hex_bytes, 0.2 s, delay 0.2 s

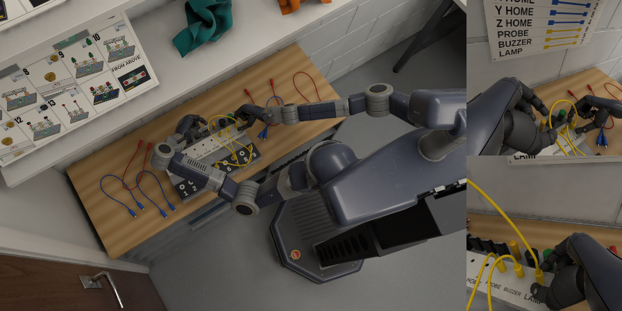R 26 1385 601, -57 75 -34, -53 -3 85, 10, tips 17 29 124, 15 65 125, 6 43 65, -10 42 59, -22 40 53. L -90 1245 528, 69 69 20, 27 0 -96, 12, tips 15 -28 124, 16 -65 125, 6 -43 74, -10 -40 66, -21 -40 59. Base. Camera 1444, 1 95 32, 100 -1 0

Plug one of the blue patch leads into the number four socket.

82A80577B800800800E3680080080080080080080080981480180280D7FC7FD81C800800800800800800E16800800800800800800800800800800800800800800800800800800
